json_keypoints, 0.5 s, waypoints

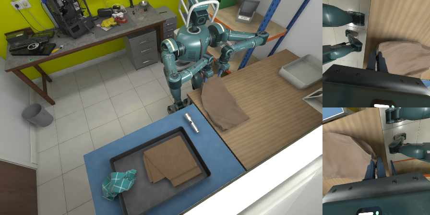R 292 -23 118, 7 7 -99, -100 0 -7, 7. L 294 110 118, 9 -8 -99, 100 0 9, 6. Base. Camera 903 -668 1021, -50 21 -84, 44 90 -4
{"right": {"points": [282.9, -31.7, 237.4, 305.2, -23.4, 119.0, 278.5, -23.4, 117.0]}, "left": {"points": [283.3, 119.4, 237.0, 307.1, 110.2, 119.0, 281.3, 110.2, 116.7]}, "base": [0.0, 0.0, 0.000]}

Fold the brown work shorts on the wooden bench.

{"right": {"points": [284.8, -30.6, 324.3, 307.4, -23.4, 206.1, 283.5, -23.2, 204.0]}, "left": {"points": [283.9, 118.9, 324.5, 307.5, 110.5, 206.5, 283.2, 110.5, 204.1]}, "base": [0.0, 0.1, 0.000]}
